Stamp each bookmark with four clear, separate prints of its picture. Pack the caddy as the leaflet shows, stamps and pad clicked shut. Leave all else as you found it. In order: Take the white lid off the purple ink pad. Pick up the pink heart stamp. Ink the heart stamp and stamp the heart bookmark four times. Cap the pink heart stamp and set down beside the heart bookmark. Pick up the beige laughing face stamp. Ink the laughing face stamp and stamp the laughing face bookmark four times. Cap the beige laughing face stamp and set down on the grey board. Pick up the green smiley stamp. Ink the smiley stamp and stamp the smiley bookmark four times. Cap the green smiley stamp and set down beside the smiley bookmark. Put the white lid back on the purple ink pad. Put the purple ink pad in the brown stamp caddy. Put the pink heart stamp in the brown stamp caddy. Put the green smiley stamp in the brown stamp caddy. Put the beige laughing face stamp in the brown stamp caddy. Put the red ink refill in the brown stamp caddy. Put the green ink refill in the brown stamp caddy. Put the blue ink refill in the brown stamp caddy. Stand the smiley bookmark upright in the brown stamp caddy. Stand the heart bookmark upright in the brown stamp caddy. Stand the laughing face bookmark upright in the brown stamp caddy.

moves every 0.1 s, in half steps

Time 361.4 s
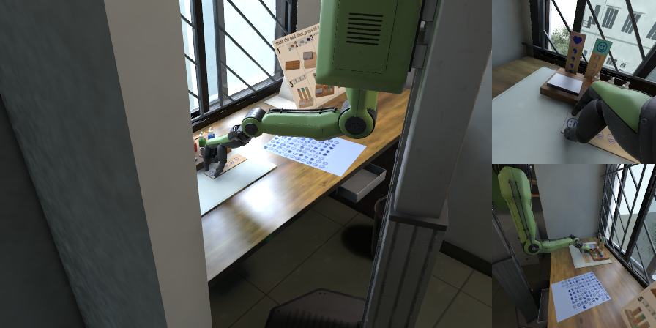C534 R465691525474594476428497569016t516524624i515566626m506544573r490540565e565632499

Rt500511498i502487497m500500497r500500497
Rm500500497r500500497
Rm500500497r500500497
Rm500500497r500500497
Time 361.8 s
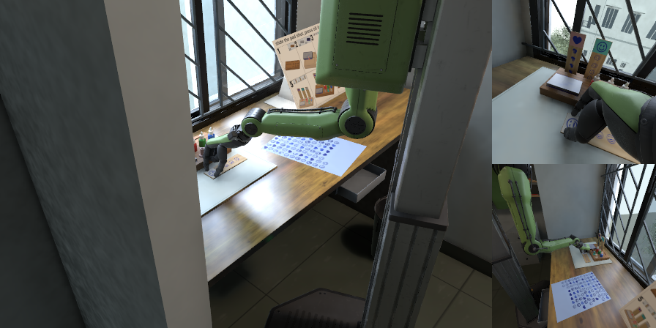C534 R465691525474594476428497569016t516524624i515566626m506544570r490540562e564632499

hold
Rm500500497r500501497
R510508509501500497500
R524508523504500494500i501488496m500500497r500501497
R537508535508500493500
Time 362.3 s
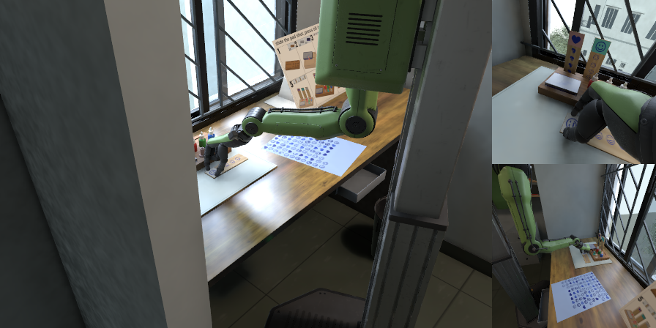C534 R466691527475594477428497569016t517523625i516565626m507544566r490541557e566632501

R544508541507500491500m500500497r500501499
R546508544507500491500
R544508545509500490500t497512497m500501498r500502499
R544508545509500490500
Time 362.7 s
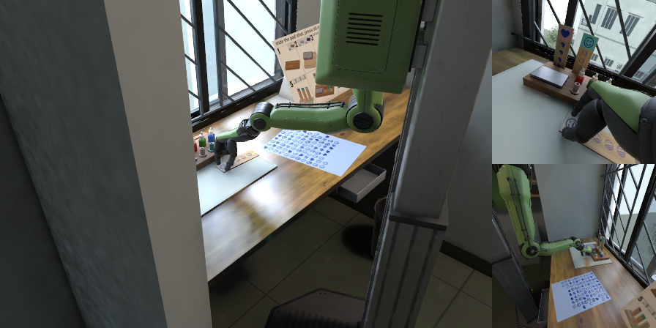C534 R474691535479596482428497569017t519523625i515565625m507544563r490543556e571632506

R546508544509500490500
R546508544509500490500
R546508544509500490500
R544508545509500490500
